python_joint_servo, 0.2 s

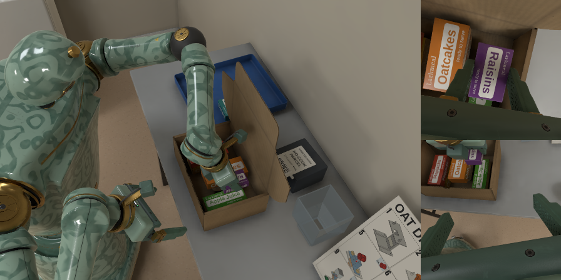R joints 84 57 -30 142 -125 106 -1, 444 -162 244, 49 50 -72, 72 -70 0, 110. L joints 126 6 -105 90 -126 105 78, 576 17 127, 36 21 -91, 49 -87 -1, 45. Torso joints 175. Base. Camera 604 -543 1005, -10 61 -79, 99 16 0
right.servo_j([1.459, 0.990, -0.527, 2.474, -2.183, 1.857, -0.020])
right.gripper.move(0.110)
left.servo_j([2.201, 0.109, -1.835, 1.572, -2.206, 1.828, 1.368])
left.gripper.move(0.045)
torso.move(0.175)
base.move(0.000, 0.000, 0.000)

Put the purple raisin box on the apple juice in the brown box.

left.servo_j([2.144, 0.108, -1.858, 1.587, -2.247, 1.790, 1.419])
left.gripper.move(0.041)
